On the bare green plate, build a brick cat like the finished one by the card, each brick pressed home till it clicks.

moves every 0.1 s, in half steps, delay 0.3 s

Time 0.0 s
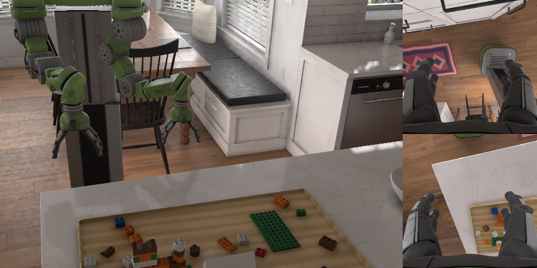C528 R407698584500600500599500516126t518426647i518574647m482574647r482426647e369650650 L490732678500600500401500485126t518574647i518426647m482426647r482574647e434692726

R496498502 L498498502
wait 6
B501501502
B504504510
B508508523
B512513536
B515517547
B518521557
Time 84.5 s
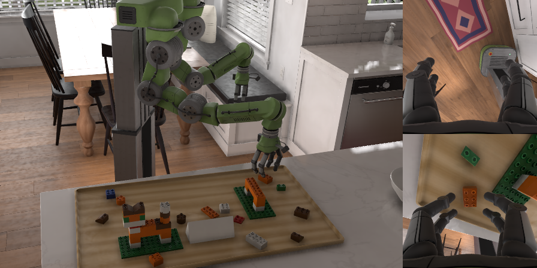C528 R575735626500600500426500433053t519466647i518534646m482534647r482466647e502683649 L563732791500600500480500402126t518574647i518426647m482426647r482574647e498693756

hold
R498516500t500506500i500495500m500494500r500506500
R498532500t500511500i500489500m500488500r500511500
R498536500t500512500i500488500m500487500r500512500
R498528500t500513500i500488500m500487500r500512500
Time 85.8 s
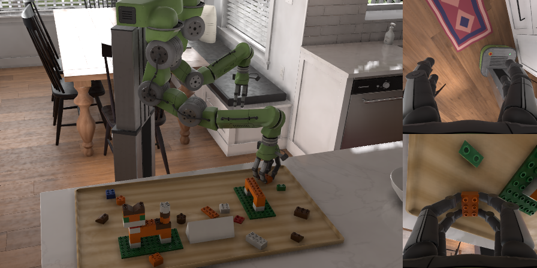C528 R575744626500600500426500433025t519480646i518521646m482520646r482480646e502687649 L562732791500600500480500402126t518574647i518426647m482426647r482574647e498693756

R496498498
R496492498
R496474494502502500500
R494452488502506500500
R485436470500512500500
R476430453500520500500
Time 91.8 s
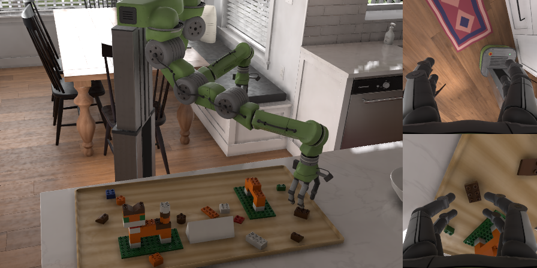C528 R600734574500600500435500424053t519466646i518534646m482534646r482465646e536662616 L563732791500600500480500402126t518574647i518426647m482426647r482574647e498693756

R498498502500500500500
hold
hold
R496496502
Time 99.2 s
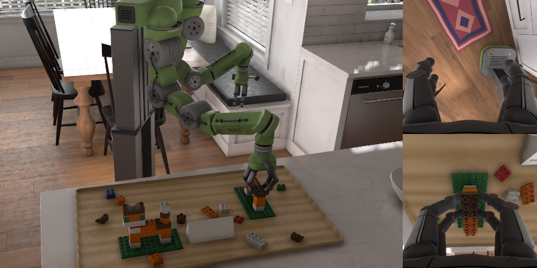C528 R563728579501600496403500476024t519480645i518521646m482520645r482480645e506682630 L562732791500600500480500402126t518574647i518426647m482426647r482574647e498693756

hold
R498502500t500517493i500473489m500473489r500525489
R498498502t500501500i500499500m500499500r500501500
Rt500499500i500501500m500501500r500499500
R498498502t500499500i500501500m500501500
Rt500499500i500501500m500501500r500499500
R498494500t500498500i500501500m500501500r500498500
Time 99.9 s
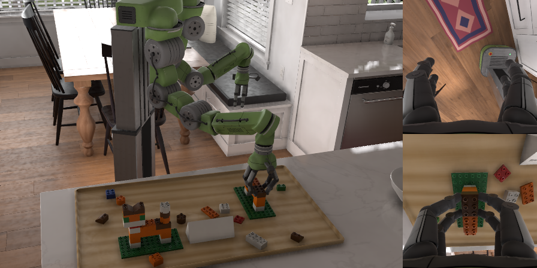C528 R563727579500600497403500475026t519479646i518521646m482521646r482479646e506682630 L562732791500600500480500402126t518574647i518426647m482426647r482574647e498693756

R498478500t500490500i500509500m500509500r500491500
R496462500t500488500i500511500m500511500r500488500
R490460498500502500500t500491500i500509500r500491500
R480464493500508500500t500496501r500495501
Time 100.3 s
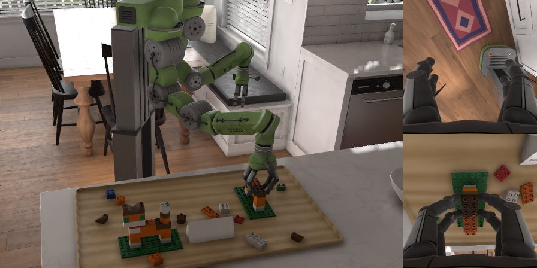C528 R563727579500600497403500475031t519477646i518524646m482524646r482477646e506682630 L562732791500600500480500402126t518574647i518426647m482426647r482574647e498693756

R459472483500518500500
R435480474500528500500
R413488467502540498500
R395494463502548498500
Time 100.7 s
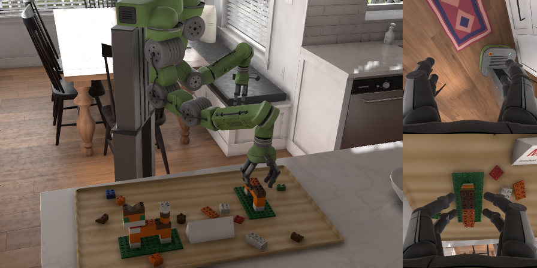C528 R561720578501600497402500478052t519466646i518534646m482534646r482466646e505678630 L562732791500600500480500402126t518574647i518426647m482426647r482574647e498693756

R385500466502552500500
R383504470502554500500
R383510476500554500500
R381514482500554500500
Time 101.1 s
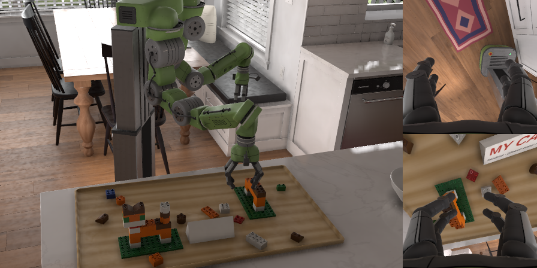C528 R544717572501600497400501505053t519465647i518534646m482534646r482465647e497678630 L562732791500600500480500402126t518574647i518426647m482426647r482574647e498693756

R382518490502554502500
R382520496502552502500
R382522502502552500500
R382524508502554500500e467512529
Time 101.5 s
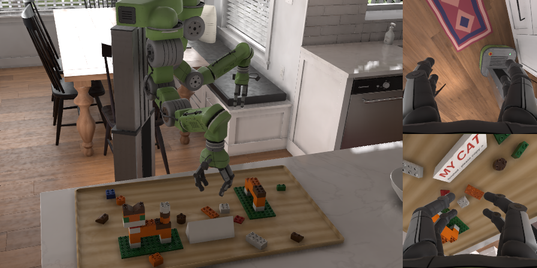C528 R519719566502600497410502544053t519465647i518534646m482534646r482465647e486681633 L562732791500600500480500402126t518574647i518426647m482426647r482574647e498693756

R384524514502554502500e471504533
R385524520500554502500e475506535
R385526528500554502500
R383526534502554502500
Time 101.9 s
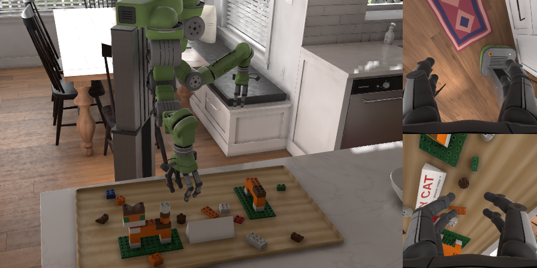C528 R494723566502600499434502575053t519465647i518534646m482534646r482465647e478685638 L562732791500600500480500402126t518574647i518426647m482426647r482574647e498693756

R387526538502552502500
R391524541502550502500
R407524541502542502500
R425522534502534502500
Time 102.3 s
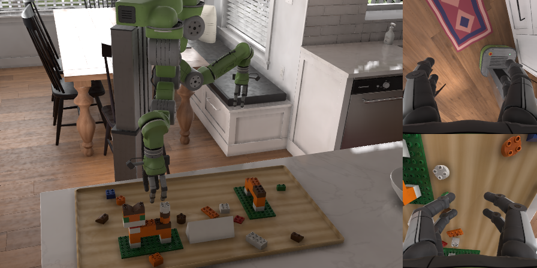C528 R469729571501600499469501595053t519465647i518534646m482534646r482465647e474687646 L562732791500600500480500402126t518574647i518426647m482426647r482574647e498693756

R453518524502522502500
R472514513500512502500
R488512506
R496508502
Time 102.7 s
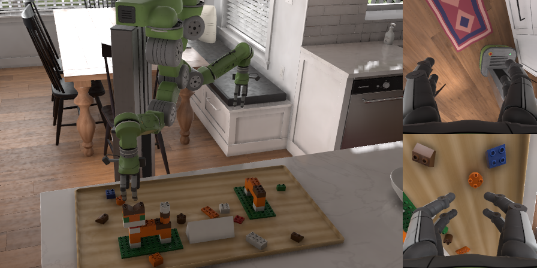C528 R449734579501600500501500600053t519465647i518534646m482534646r482465647e472690650 L562732791500600500480500402126t518574647i518426647m482426647r482574647e498693756

R500504500
R500502500500500500500
hold
hold
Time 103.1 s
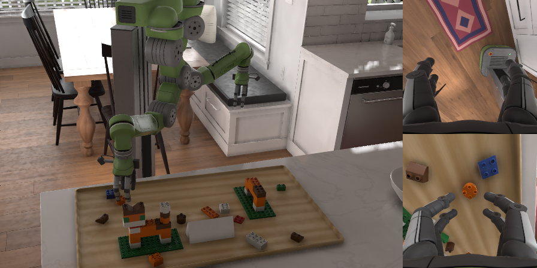C528 R446736581500600500506500600053t519465647i518534646m482534646r482465647e472692651 L562732791500600500480500402126t518574647i518426647m482426647r482574647e498693756

hold
hold
R500500500
hold
R500500500
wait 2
R500514502500496500500t500506500i500495500m500495500r500506500
R498530504502490500500t500512500i500489500m500489500r500511500
R498532502t500513500i500488500m500488500r500512500
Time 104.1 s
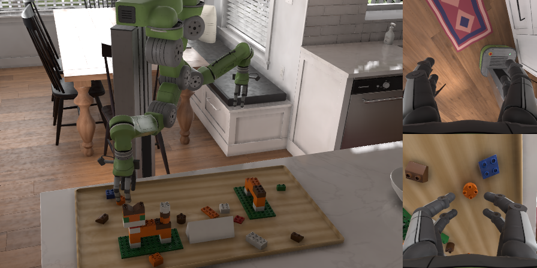C528 R446736581500600500506500600053t519465647i518534646m482534646r482465647e472692651 L562732791500600500480500402126t518574647i518426647m482426647r482574647e498693756

R498528502t500513500i500488500m500488500r500513500
R500518502t500506500i500489500m500489500r500511500
R500508500t500500499i500501500m500496500r500506499
Rm500495500r500505499
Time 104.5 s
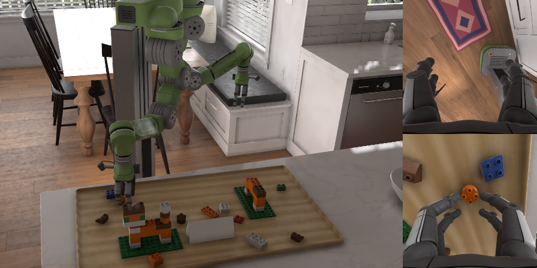C528 R446742581500600501502499600031t519477647i518524646m482524646r482476647e472694651 L562732791500600500480500402126t518574647i518426647m482426647r482574647e498693756

Rt500510497i500488496m500491497r500510496
Rt500525490i500467486m500473486r500528486
Rt500535482i500453472m500460473r500540473
Rt500537479i500450467m500465474r500535473
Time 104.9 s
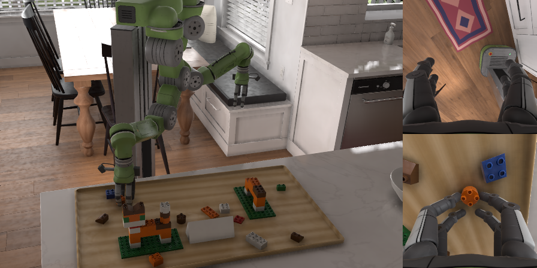C528 R446744582500600501502499600030t519478647i518524647m482517646r482485646e473695652 L562732791500600500480500402126t518574647i518426647m482426647r482574647e498693756

R498498502i500450467m500467476r500532476
R498496502
R500492500
R504484498
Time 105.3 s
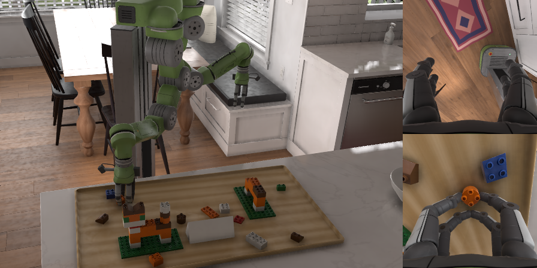C528 R446744581500600501502499600024t519482646i518522646m482506641r482496641e473695652 L562732791500600500480500402126t518574647i518426647m482426647r482574647e498693756

R512474494
R530464485500504500500
R549460476500506500500
R571460466500510500500
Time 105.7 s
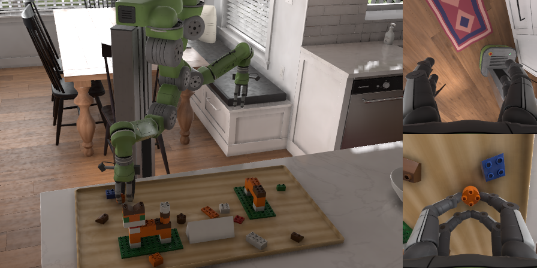C528 R447741581500600500502500600024t519482646i518522646m482506641r482496641e473694652 L562732791500600500480500402126t518574647i518426647m482426647r482574647e498693756

R589462457500512500500
R603466455500514500500e509482466
R609468459500514498500
R609470465500514498500
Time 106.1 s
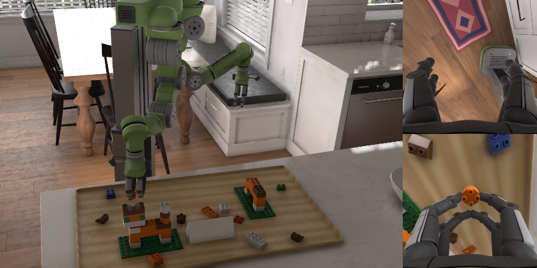C528 R459733575500600500507500600024t519482646i518522646m482506641r482496641e473691649 L562732791500600500480500402126t518574647i518426647m482426647r482574647e498693756

R611470470498514498500
R611474476498514498500
R612476482500516498500
R610478487500516498500
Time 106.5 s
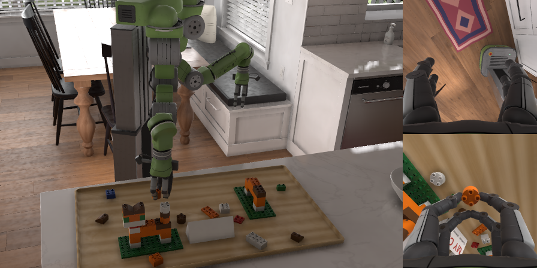C528 R482726567499600501518499598024t519482646i518522646m482506641r482496641e476688640 L562732791500600500480500402126t518574647i518426647m482426647r482574647e498693756

R612480492500514498500
R610482499500514498500
R610484505498514498500
R610486511498514498500
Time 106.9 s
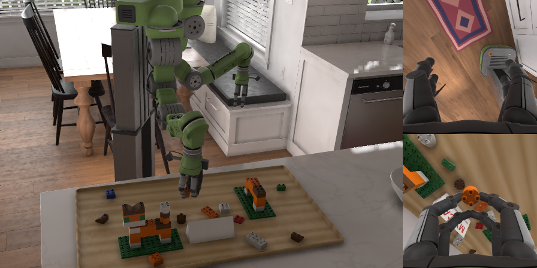C528 R506722563499600501528500596024t519482646i518522646m482506641r482496641e482685632 L562732791500600500480500402126t518574647i518426647m482426647r482574647e498693756

R613488516500514498500
R611490523500514498500
R611492527500514498500
R607494531500514498500
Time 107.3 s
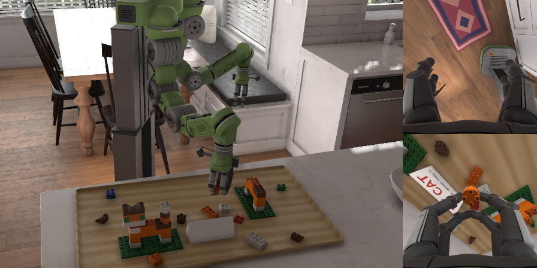C528 R531719564499600500538500592024t519482646i518522646m482506641r482496641e492684626 L562732791500600500480500402126t518574647i518426647m482426647r482574647e498693756

R601498533500514498500
R581502531500510498500
R561504526500508498500
R534506515
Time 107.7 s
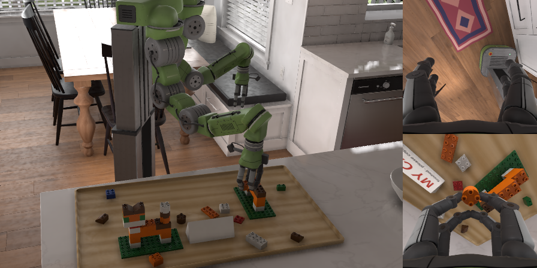C528 R555718570499600501548500588024t519482646i518522646m482506641r482496641e505682623 L562732791500600500480500402126t518574647i518426647m482426647r482574647e498693756

R516506507
R504504504
R498504502500500498500
hold
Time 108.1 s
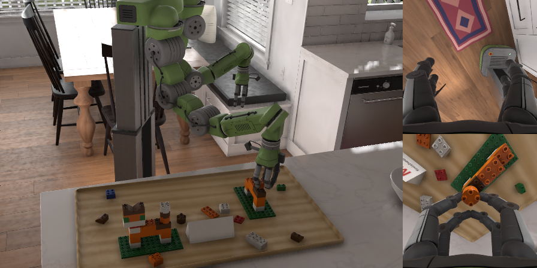C528 R567719574499600501552500585024t519482646i518522646m482506641r482496641e513683622 L563732791500600500480500402126t518574647i518426647m482426647r482574647e498693756

hold
hold
hold
hold
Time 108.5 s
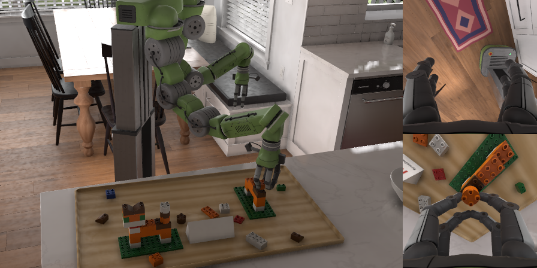C528 R567720574500600501552499585024t519482646i518522646m482506641r482496641e513684622 L562732791500600500480500402126t518574647i518426647m482426647r482574647e498693756

R496496502
hold
hold
Re490466510
Re490466510
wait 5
R498504500498500498500
R498508498
R498508498
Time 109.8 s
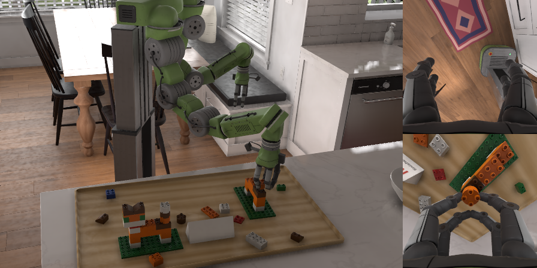C528 R567720574500600501552499585024t519482646i518522646m482506641r482496641e513684622 L562732791500600500480500402126t518574647i518426647m482426647r482574647e498693756

R498504500e500500502
R498506502e500498502
R498508502e498500502
R498512502e498504504
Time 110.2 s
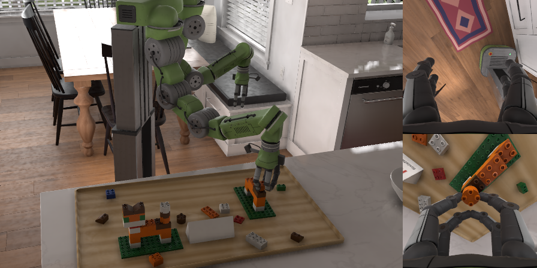C528 R567721574501600500552500585024t519482646i518522646m482506641r482496641e513686622 L562732791500600500480500402126t518574647i518426647m482426647r482574647e498693756

R498518502e498508504
R498524502i501450468e498512504
R498524502e496512504
R498518502e496510504
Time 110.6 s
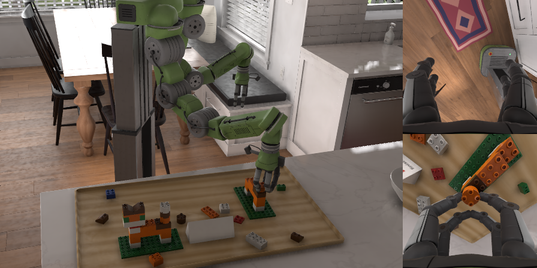C528 R567722574501600500552500585024t519482646i518522646m482506641r482496641e513685623 L562732791500600500480500402126t518574647i518426647m482426647r482574647e498693756

R498514502e496508504
R498508502e496506504
R498504502e496504502
hold
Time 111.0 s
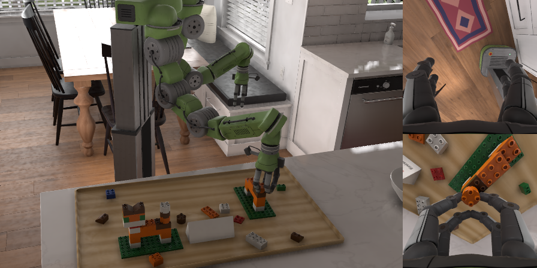C528 R567723574501600499552500585024t519482646i518522646m482506641r482496641e513686623 L562732791500600500480500402126t518574647i518426647m482426647r482574647e498693756

R496504502
hold
hold
R498500502t500519492i500471488m500482490r500518490
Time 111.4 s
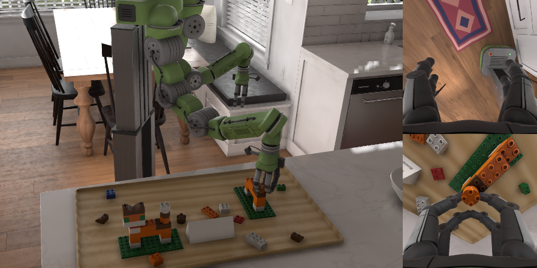C528 R567723574501600500552500585024t519482646i518522646m482506641r482496641e513685623 L562732791500600500480500402126t518574647i518426647m482426647r482574647e498693756

R498498502t500501500i500499500m500499500r500501500
Rt500499500i500501500m500501500r500499500
R498498500t500499500i500501500m500501500r500499500
R498496500t500499499i500501499m500501499r500499499
R498492502t500498500i500502500m500502500r500498500
R498478502t500491500i500508500m500514502r500485502
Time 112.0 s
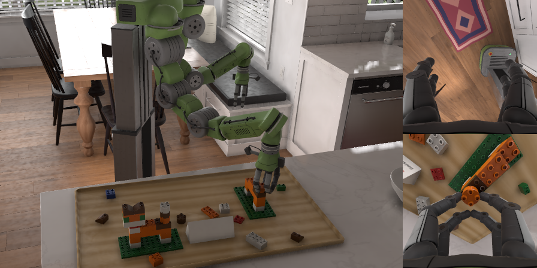C528 R567723574501600500552500585029t519480646i518524646m482508642r482494642e513685623 L562732791500600500480500402126t518574647i518426647m482426647r482574647e498693756

R496462500t499486500i500513500m500522504r500476504
R490456498t499489500i500510500m500521504r500477504
R480460499500502500500i500504500m500514502r500484502
R458472493500504500500i500499500m500507501r500492501
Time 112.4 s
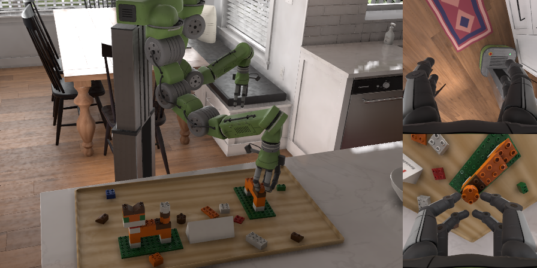C528 R567720574501600500552500585039t519474646i518529646m482515643r482487643e513684623 L562732791500600500480500402126t518574647i518426647m482426647r482574647e498693756

R434482486500504500500m500504500
R409494481500506500500
R393506475500508502500r500499500
R385518474500508502500
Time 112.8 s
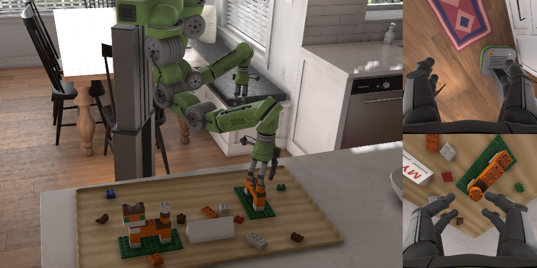C528 R561713573501600500554500584054t518466646i518535646m482532646r482467646e510679623 L563732791500600500480500402126t518574647i518426647m482426647r482574647e498693756

R381530474500508502500
R381538472500508502500
R381544472500508502500
R383546474500508502500
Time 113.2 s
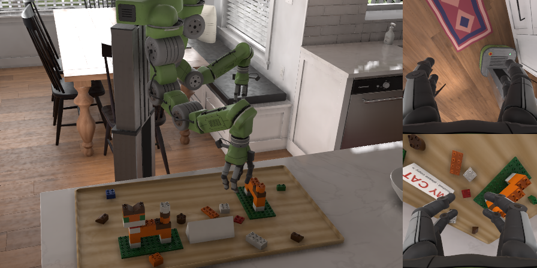C528 R538715567501600499558500581053t518466646i518535646m482534646r482466646e498681626 L562732791500600500480500402126t518574647i518426647m482426647r482574647e498693756

R389548475500506502500
R403546479500506502500
R421544484
R450538490498504500500
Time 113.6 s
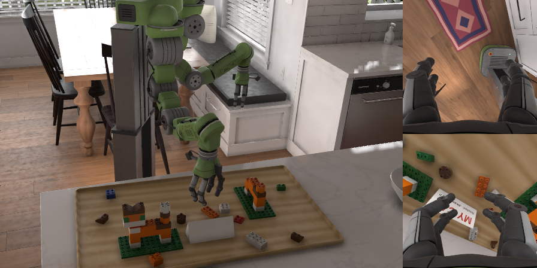C528 R513725561501600500563500578053t518466646i518534646m482534646r482466646e487687628 L562732791500600500480500402126t518574647i518426647m482426647r482574647e498693756

R472530495
R488518498
R496510500500500502500
hold
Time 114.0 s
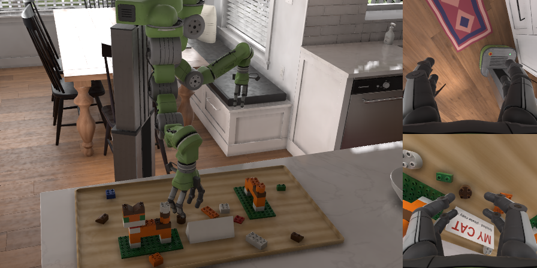C528 R499734558501600500565500576053t518465646i518534646m482534646r482466646e482693629 L562732791500600500480500402126t518574647i518426647m482426647r482574647e498693756

hold
hold
R500506496500502500500
R502514488500506500500
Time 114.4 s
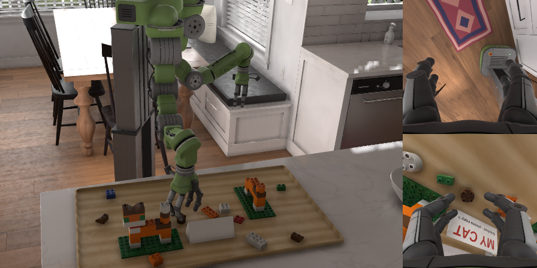C528 R498736557500600500565500576053t518465646i518534646m482534646r482466646e481695630 L562732791500600500480500402126t518574647i518426647m482426647r482574647e498693756

R504522488500506500500
R502526492
R500522496
R498514500
R498508502
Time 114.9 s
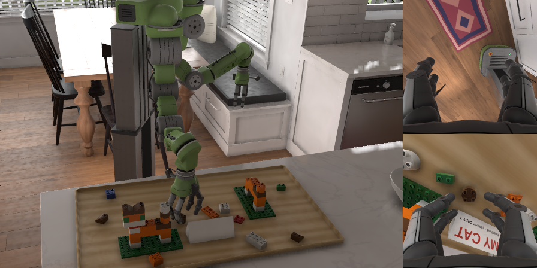C528 R499739555500600500567500574053t518465646i518534646m482534646r482466646e482696628 L562732791500600500480500402126t518574647i518426647m482426647r482574647e498693756

R498506502
hold
hold
hold
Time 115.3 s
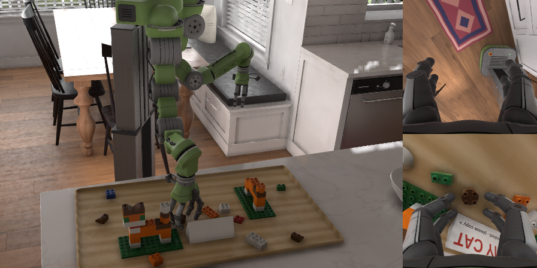C528 R499743555500600500568500574053t518465646i518534646m482534646r482466646e482697628 L562732791500600500480500402126t518574647i518426647m482426647r482574647e498693756

R500500502t500505500i500495500m500495500r500505500
Rt500511500i500489500m500489500r500511500
Rt500512500i500488500m500488500r500512500
Rt500512500i500488500m500488500r500512500
Rt500511500i500489500m500489500r500511500
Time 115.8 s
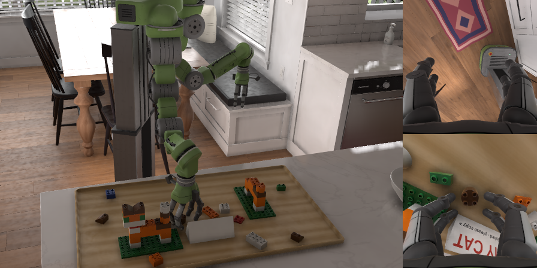C528 R499744555500600500568500574049t518468646i518532646m482532646r482468646e482698628 L562732791500600500480500402126t518574647i518426647m482426647r482574647e498693756

Rt500509497i500487496m500487496r500513496
Rt500521489i500468484m500472485r500528485
R498500502t500533480i500453469m500461472r500539472
Rt500534480i500453469m500468477r500532477
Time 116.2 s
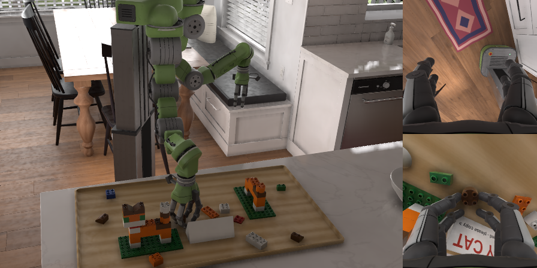C528 R499743555500600500568500574028t518479647i518523647m482518646r482482646e482698628 L562732791500600500480500402126t518574647i518426647m482426647r482574647e498693756

R498496502t500535480i500452468m500470480r500530480
R498488502t500535481m500471481r500529481
R500478502
R508468504500496500500
